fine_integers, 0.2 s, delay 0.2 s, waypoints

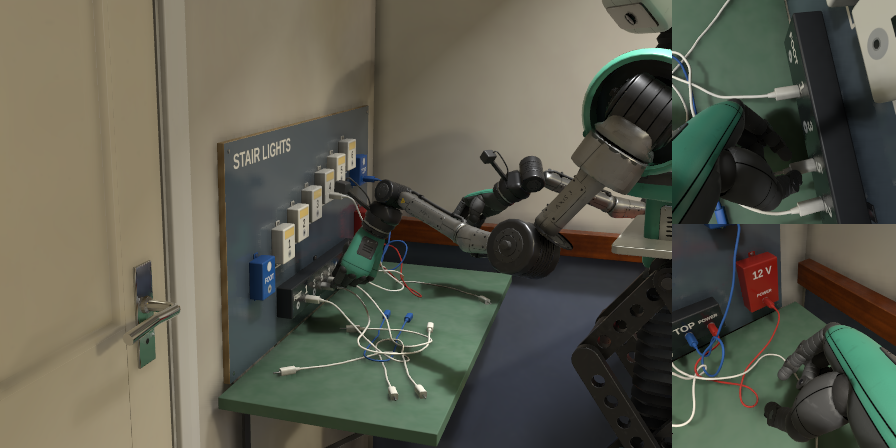R 455 -143 958, 43 41 -80, 70 -71 1, 14, tips 15 27 124, 16 68 125, 6 43 74, -10 40 66, -22 39 60. L 612 129 899, 65 -35 -67, 18 -79 59, 4, tips 17 -34 124, 16 -62 125, 7 -45 63, -11 -43 56, -22 -42 51. Base. Camera -159 1525 1389, 47 -85 -23, -87 -48 1
45541,-14305,95841,-25715,-10640,-8508,1379,1504,2667,12399,1550,6781,12529,629,4310,7435,-991,4015,6555,-2163,3921,5965,61157,12900,89891,24191,5236,8374,399,1665,-3419,12384,1576,-6155,12475,669,-4481,6315,-1053,-4253,5633,-2174,-4157,5106,0,0,0

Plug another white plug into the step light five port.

45449,-14184,95831,-25739,-10586,-8458,1400,1497,2656,12401,1524,6833,12467,589,4336,7365,-997,4013,6564,-2141,3924,5974,56652,13275,93123,24712,3666,8071,1363,1570,-2680,12432,1476,-6655,12575,669,-4381,7015,-1053,-4053,6233,-2174,-4057,5406,-14,-50,-5
